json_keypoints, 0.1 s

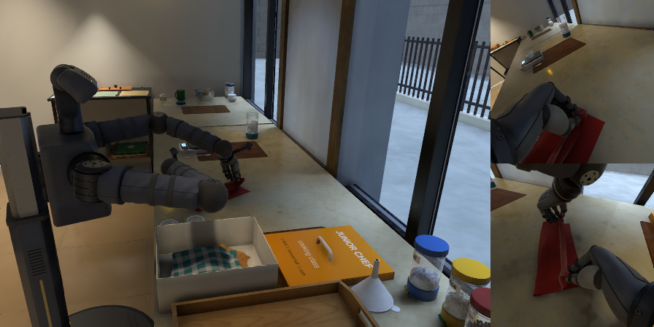R 454 1 57, 5 52 -85, 97 -22 -8, 0, tips 15 43 126, 23 53 126, 4 49 127, -13 47 122, -28 48 109. L 693 77 57, 28 -4 -96, -40 -91 -8, 0, tips 15 -33 123, 22 -46 124, 4 -44 124, -13 -47 122, -28 -48 110. Base. Camera -43 -1274 707, 46 81 -35, 87 -49 1
{"right": {"points": [447.2, -60.9, 159.6, 443.8, 3.5, 57.9, 463.3, -1.0, 56.3], "thumb": [14.9, 43.1, 125.6], "index": [22.6, 52.8, 126.4], "middle": [4.4, 48.9, 126.9], "ring": [-12.8, 47.2, 122.1], "little": [-28.0, 48.5, 109.5]}, "left": {"points": [658.6, 82.5, 172.2, 688.7, 68.2, 56.5, 696.7, 86.5, 58.1], "thumb": [14.6, -33.3, 123.2], "index": [21.5, -45.8, 124.0], "middle": [3.9, -44.5, 124.3], "ring": [-12.8, -46.6, 121.7], "little": [-27.8, -48.4, 109.6]}, "base": [0.0, 0.0, 0.000]}

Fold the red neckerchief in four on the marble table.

{"right": {"points": [451.4, -70.1, 148.2, 447.3, -8.5, 44.8, 466.7, -13.1, 43.3], "thumb": [16.2, 61.8, 119.1], "index": [20.1, 39.1, 121.2], "middle": [4.3, 42.9, 123.6], "ring": [-12.7, 47.6, 122.0]}, "left": {"points": [662.2, 71.1, 160.7, 692.2, 57.6, 44.9, 700.1, 75.8, 46.6], "thumb": [16.0, -43.3, 120.3], "index": [20.2, -39.1, 121.0], "middle": [4.2, -42.6, 123.4], "little": [-27.7, -48.4, 109.6]}}
